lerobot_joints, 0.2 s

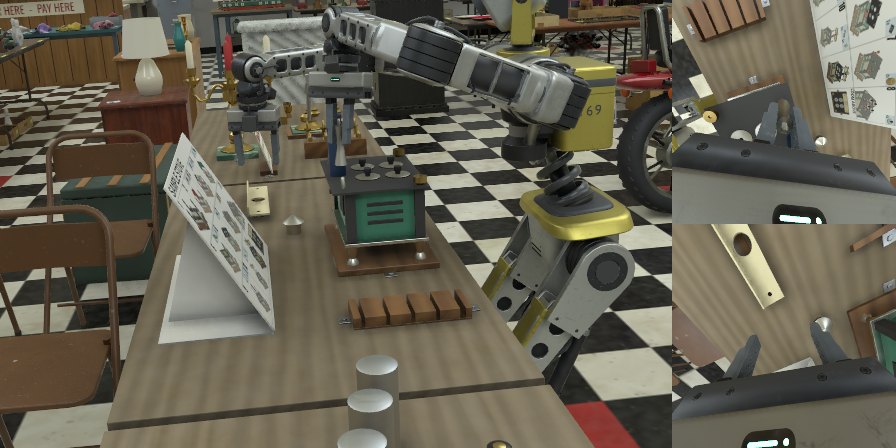R joints 97 26 -98 57 -85 93 -44, 579 -221 158, -2 -6 -100, -96 26 0, 70. L joints 113 27 -92 99 -76 102 -49, 425 101 265, 9 15 -98, 86 -51 0, 18. Torso joints 355. Base. Camera 575 1597 596, -9 -94 -32, -99 11 -6
{"right_j1.pos": 97.5, "right_j2.pos": 26.1, "right_j3.pos": -97.5, "right_j4.pos": 56.9, "right_j5.pos": -84.8, "right_j6.pos": 92.8, "right_j7.pos": -44.4, "right_grip.pos": 64, "left_j1.pos": 113.1, "left_j2.pos": 26.5, "left_j3.pos": -91.9, "left_j4.pos": 98.8, "left_j5.pos": -76.2, "left_j6.pos": 101.9, "left_j7.pos": -48.6, "left_grip.pos": 17, "t1.pos": 355.5, "forward.pos": 0.0, "left.pos": 0.0, "turn_left.pos": 0.0}

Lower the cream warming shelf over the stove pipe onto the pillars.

{"right_j1.pos": 95.1, "right_j2.pos": 30.9, "right_j3.pos": -98.4, "right_j4.pos": 55.3, "right_j5.pos": -86.8, "right_j6.pos": 89.9, "right_j7.pos": -56.4, "right_grip.pos": 64, "left_j1.pos": 112.0, "left_j2.pos": 26.5, "left_j3.pos": -92.8, "left_j4.pos": 99.9, "left_j5.pos": -76.9, "left_j6.pos": 100.5, "left_j7.pos": -47.6, "left_grip.pos": 0, "t1.pos": 354.6, "forward.pos": 0.0, "left.pos": 0.0, "turn_left.pos": 0.0}
